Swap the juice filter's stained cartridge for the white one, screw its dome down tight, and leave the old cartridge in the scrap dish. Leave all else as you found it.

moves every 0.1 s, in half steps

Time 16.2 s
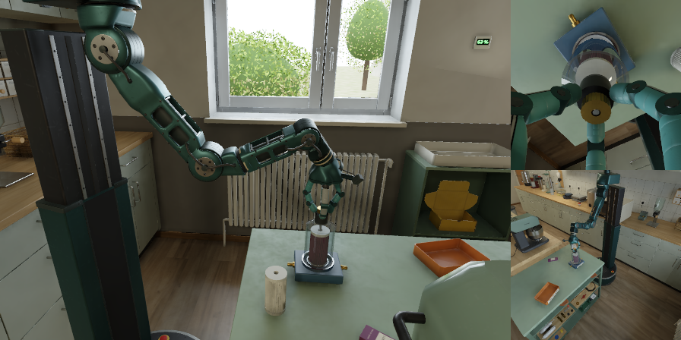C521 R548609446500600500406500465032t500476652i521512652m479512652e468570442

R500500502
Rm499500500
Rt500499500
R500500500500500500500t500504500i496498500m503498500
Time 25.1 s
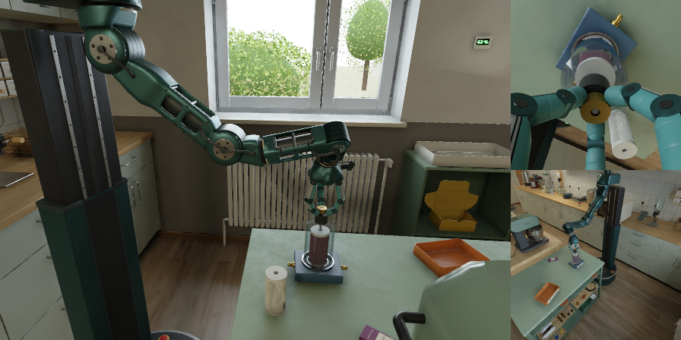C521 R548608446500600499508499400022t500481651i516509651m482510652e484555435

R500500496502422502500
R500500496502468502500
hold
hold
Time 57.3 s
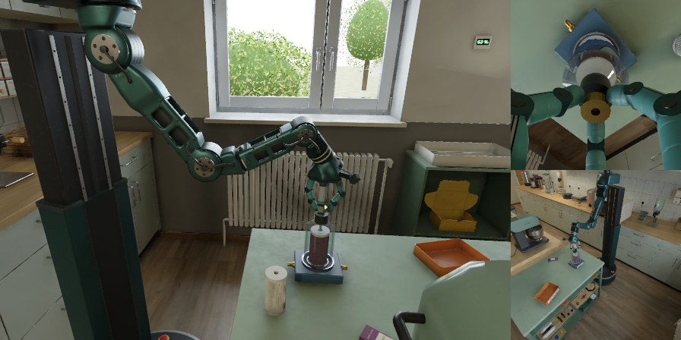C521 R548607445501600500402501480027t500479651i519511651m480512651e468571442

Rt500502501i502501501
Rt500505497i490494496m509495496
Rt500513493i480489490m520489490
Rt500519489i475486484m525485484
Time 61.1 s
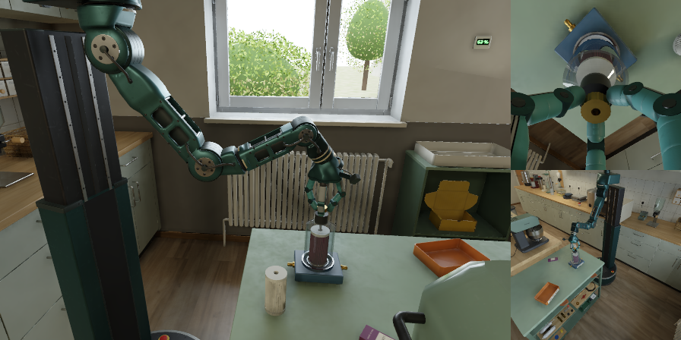C521 R548607446501600500402501480025t500480651i517510651m481511651e468571442

Rt500512495i483490491m517490491
R500500500m516491492
R500500500500476500500
R500500500498430500500t500511495
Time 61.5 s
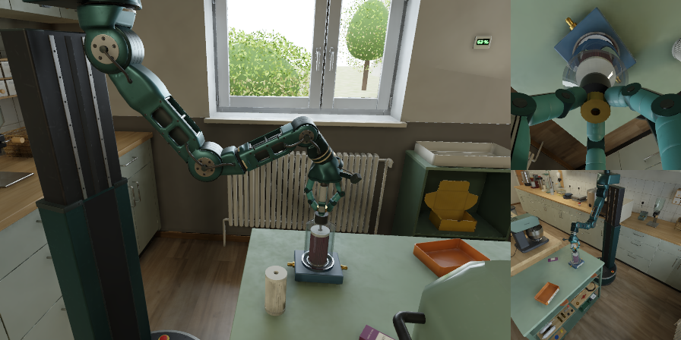C521 R548608446500600500405500469022t500481650i516509651m483510651e468571442

R500500500500396502500i484490491m516491491
R500500498500384500500t500513494i482490490m518490490
R500500498502408500500t500515493i480488488m520488489
R500500500502452500500t500516491i478487486m522487486
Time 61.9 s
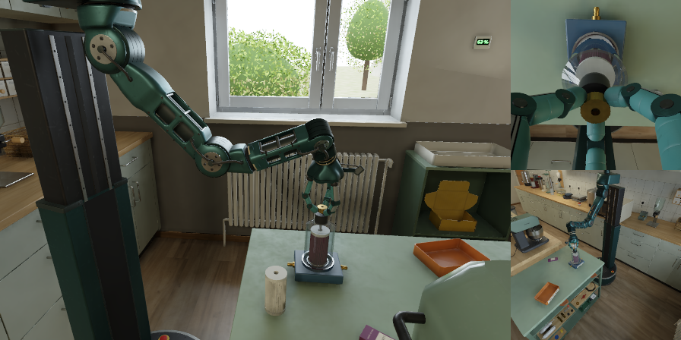C521 R548607446500600500447500415021t500481650i516509650m483510651e474565437

Rt500516492m522487487
hold
R498500500500500500500i479487486
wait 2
R500498500
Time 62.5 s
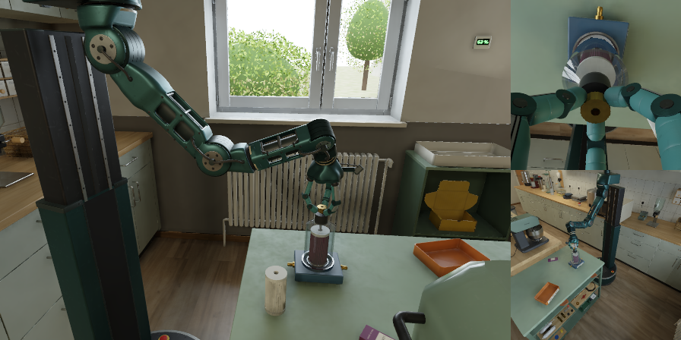C521 R548608446501600500449500414021t500481650i516509650m483510651e475565437

R500492500
R500488500
R500486498
R500488498
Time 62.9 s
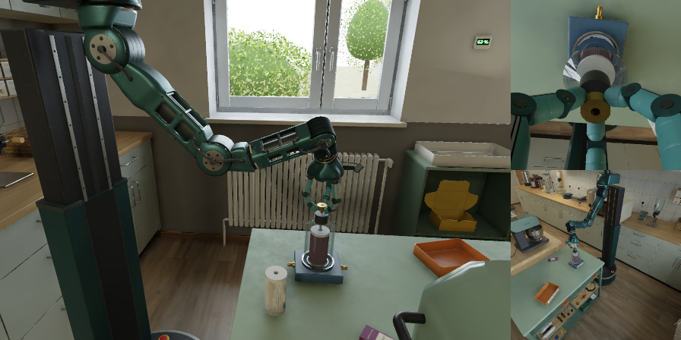C521 R548606446500600500449500414021t500481650i516509650m483510651e475564437

R500486500
R500488500
R500492500
hold
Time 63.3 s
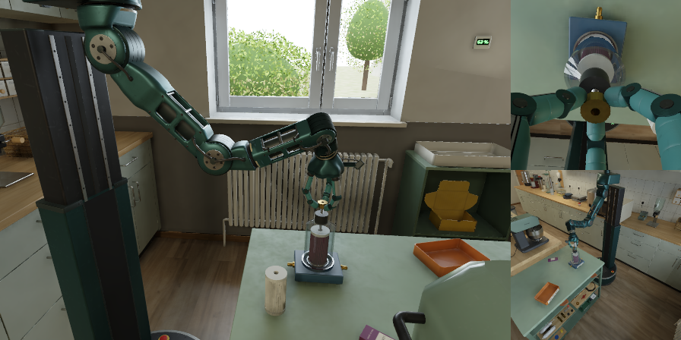C521 R548604446501600500449500414021t500481650i516509650m483510651e476564437

hold
R498496500
R492482506500502500500
R484472513500504500500
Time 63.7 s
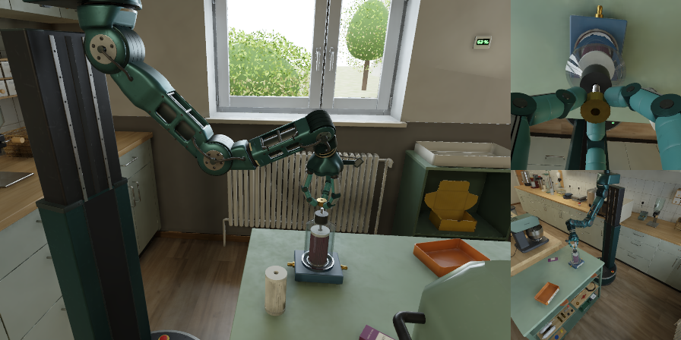C521 R547601446501600500448500414021t500481650i516509650m483510651e475564437

R465484529500504500500
R443512544500504502500i479487487m521487487
R430540554500504502500i479487487m521487487
R426556558500506500500i479486487m521487487
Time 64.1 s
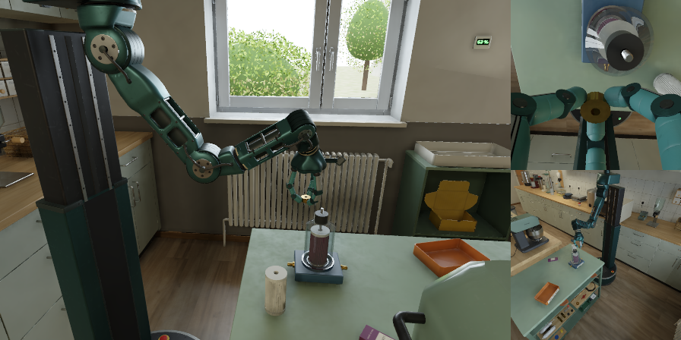C521 R536605455500600500446500416021t500481650i516509650m483510651e467571441

R426566558500506500500i479486487m521487487
R430572554i479486487m521487487
R438580548500504500500i479486487m521487487
R445590544500506500500i479486486m521487487
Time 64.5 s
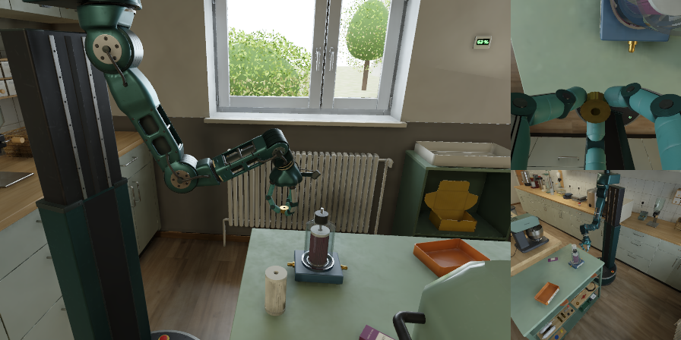C521 R522621466500600500442500418021t500481650i516509651m483510651e450580445

R457600535500506500500i479486486m521487487
R465604527500504500500i479486486m521487487
R475608519500504500500i479486486m521487487
R484606513502504500500i479486486m521487487
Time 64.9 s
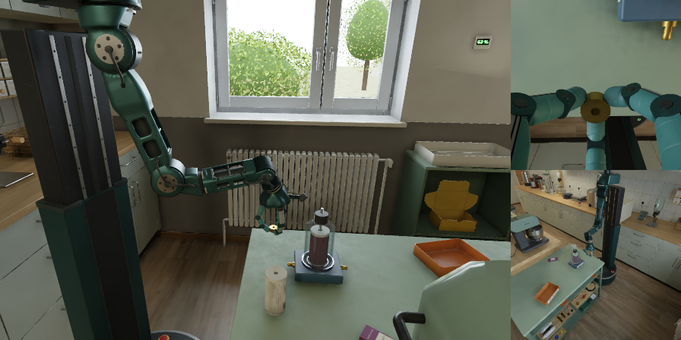C521 R515640471500600499440499420021t500481650i516509651m483510651e440584446

R492590506502504500500i479486486m521486487
R496566502i479486486m521486487
R500536500i479486486m521486487
Ri479486486m521486487
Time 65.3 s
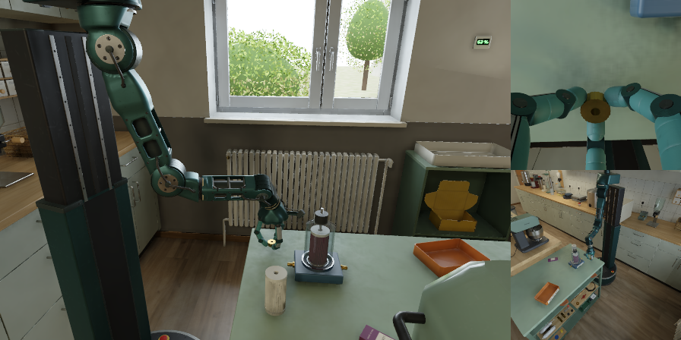C521 R514655472499600500439500421021t500481650i516509651m483510651e440584447

Ri479486486m521486487
Ri479486486m521486487
R498502500i479486486m521486487
R500514500i479486486m521486487
R500528500500502498500i479486486m521486487
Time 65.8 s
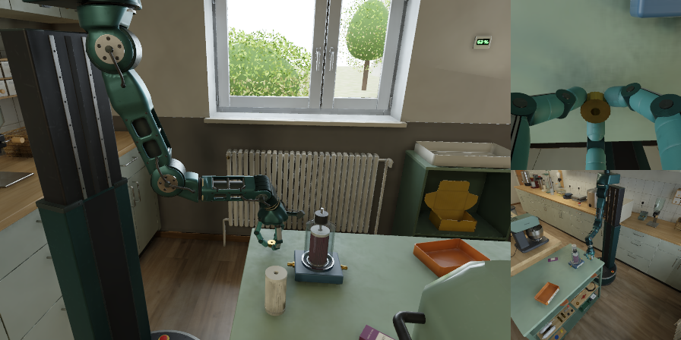C521 R514656472500600500439500421021t500481650i516509651m483510651e440584447

R502526500i480486486m521486487
R500518500i480486486m521486487
R500508500i480486486m521486487
Rt500517491i480486486m521486487
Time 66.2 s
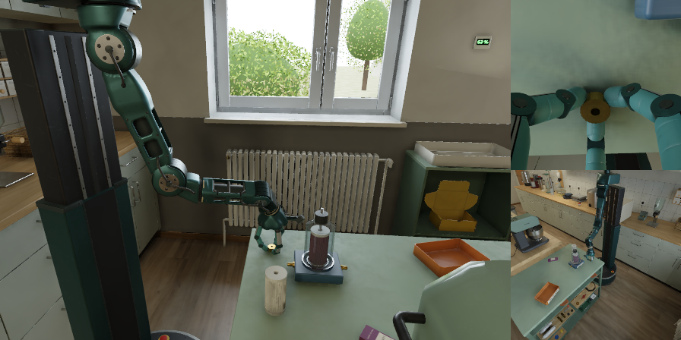C521 R514659472501600500438501422021t500481650i516509650m483510651e441584447

Ri480486486m520486487
Ri480486486m520486487
R502500500i480485486m520486487
Ri480485486m520486487
Ri480485486m520486487
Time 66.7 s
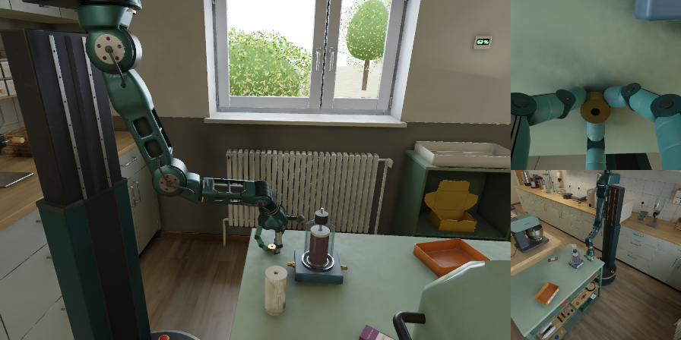C521 R515659472501600500438501422021t500481650i516509650m483510650e441584447

Ri480485486m520486487
Ri480485486m520486487
R498502500t500511495i486490492m514491493
R498504500500498500500t500503499i497497499m503498499
Rt500499500i501500500m499500500
R496506500t500499500i501501500m499501500
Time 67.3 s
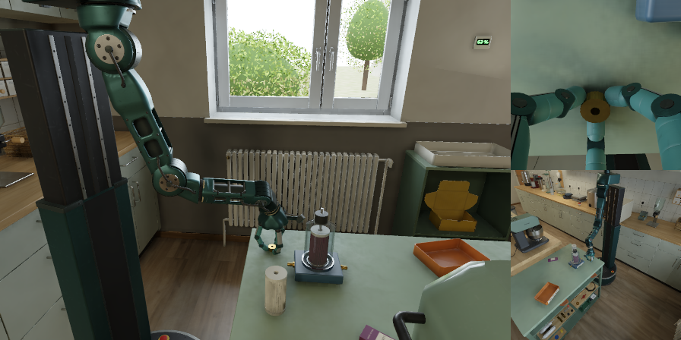C521 R515659472501600500438501421023t500480651i517510651m482510651e441583447

R496502498500502502500t500499500i501501500m498501500
R496486498t500498500i502501500m498501500
R498468498500502498500t500492501i508505501m493504501
R500452500504502486500t500487501i512507501m490506501
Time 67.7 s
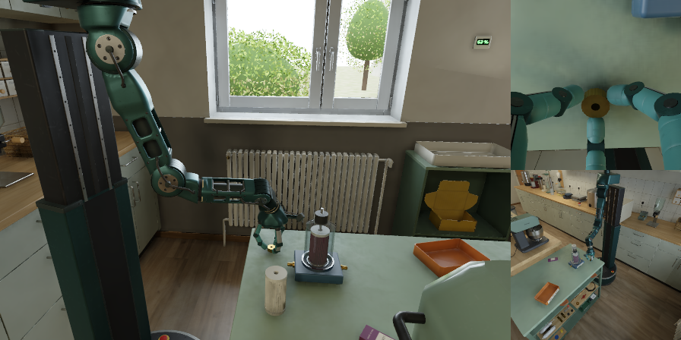C521 R514656472501600500438501422030t500476651i520511651m479512651e439584447

R498446500507504478500m491505501
R496442498511506470500
R498438496511508466500
R500436494511508464500
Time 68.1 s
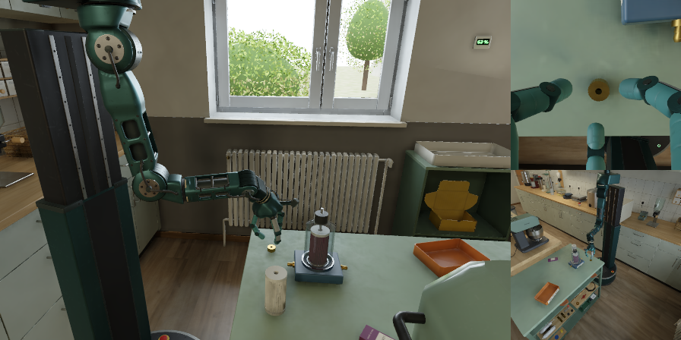C521 R514645472521598506436518425052t500466652i530517652m470517652e426586444

R504434494513508464500t500499501
R508428492515510463500
R514420488513512466500
R521408481513516470500
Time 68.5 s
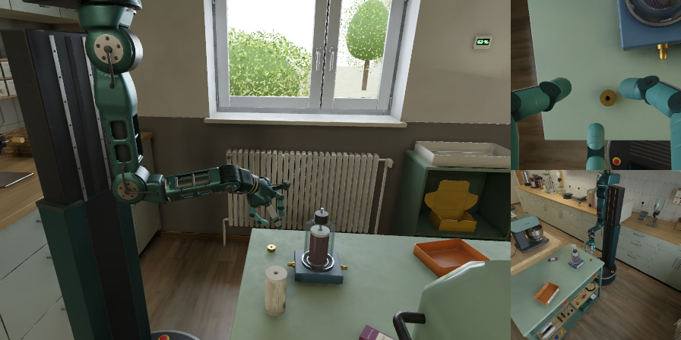C521 R516632471542590512439538431053t500465653i530517652m470517652e414587442

R531402475511518478500
R545402467508520490500m499500501
R559412458502520504500
R568428452499520520500
